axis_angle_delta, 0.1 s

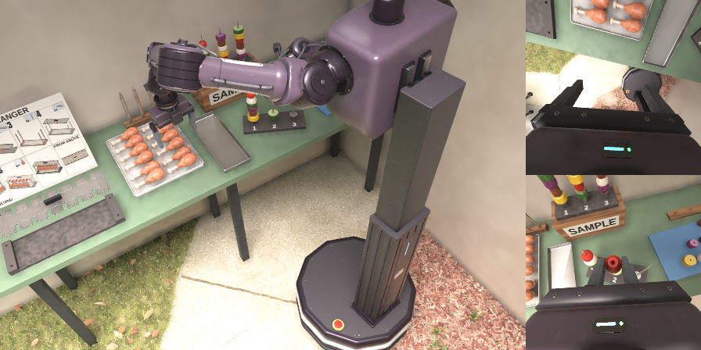R 510 -2 235, 67 -22 -70, -31 -95 0, 29. L 452 430 293, 0 0 -100, 0 -100 0, 110. Base. Camera -533 803 1245, 54 -37 -76, -63 -77 -7

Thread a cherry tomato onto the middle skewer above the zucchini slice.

right position: 0.5 -0.2 -0.1; gripper: 2.4
left position: 0.0 0.0 0.0
base: 0.0 0.0 0.0
